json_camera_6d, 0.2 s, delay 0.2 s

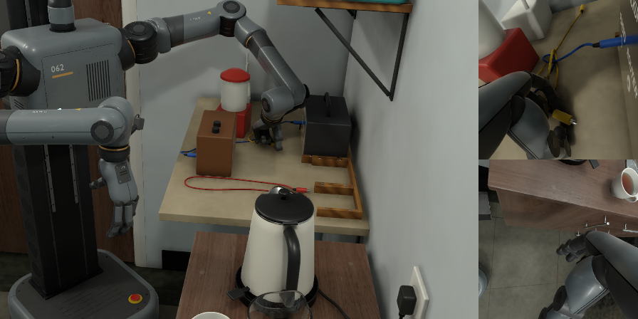R -286 103 1237, -55 57 61, 58 79 -22, 96, tips 17 -13 122, 29 106 124, 6 107 124, -18 107 121. L 105 -36 1754, 20 86 47, 49 33 -81, 13, tips 17 -26 108, 26 -69 109, 6 -44 75, -13 -40 67. Base. Camera 798, 5 -88 -48
{"right": {"position": [-0.286, 0.103, 1.237], "rotation": [0.605, -0.232, 0.762, 0.575, 0.789, -0.217], "gripper": 0.096, "thumb": [0.017, -0.013, 0.122], "index": [0.029, 0.106, 0.124], "middle": [0.006, 0.107, 0.124], "ring": [-0.018, 0.107, 0.121]}, "left": {"position": [0.105, -0.036, 1.754], "rotation": [0.850, -0.387, 0.356, 0.488, 0.329, -0.809], "gripper": 0.013, "thumb": [0.017, -0.026, 0.108], "index": [0.026, -0.069, 0.109], "middle": [0.006, -0.044, 0.075], "ring": [-0.013, -0.040, 0.067]}, "base": [0.000, 0.000, 0.000]}

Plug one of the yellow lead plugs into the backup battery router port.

{"right": {"position": [-0.286, 0.104, 1.237], "rotation": [0.605, -0.232, 0.762, 0.575, 0.789, -0.217], "gripper": 0.096, "thumb": [0.017, -0.013, 0.122], "index": [0.029, 0.106, 0.124], "middle": [0.006, 0.107, 0.124], "ring": [-0.018, 0.107, 0.122]}, "left": {"position": [0.102, -0.051, 1.745], "rotation": [0.924, -0.310, 0.222, 0.330, 0.357, -0.874], "gripper": 0.012, "thumb": [0.017, -0.026, 0.108], "index": [0.026, -0.066, 0.110], "middle": [0.006, -0.044, 0.075], "ring": [-0.013, -0.041, 0.067]}, "base": [0.000, 0.000, 0.000]}
